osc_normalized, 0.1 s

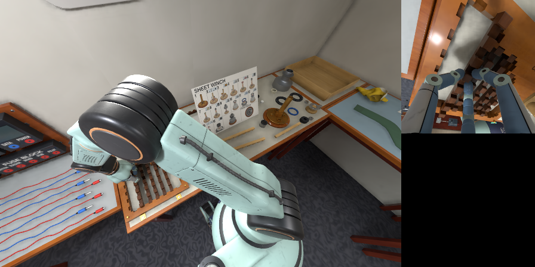R 346 369 48, 0 -12 -99, -2 -99 12, 17, tips 0 -16 148, 14 8 147, -15 9 147. Base. Camera 34 176 693, 48 -27 -83, -48 -88 0

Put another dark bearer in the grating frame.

[0.002, -0.001, -0.006, 0.008, 0.002, 0.000, 0.97, 0.000, 0.000, 0.000, 0.000, 0.000, 0.000, 0.000, 0.000, 0.000, 0.000, 0.000, 0.000]
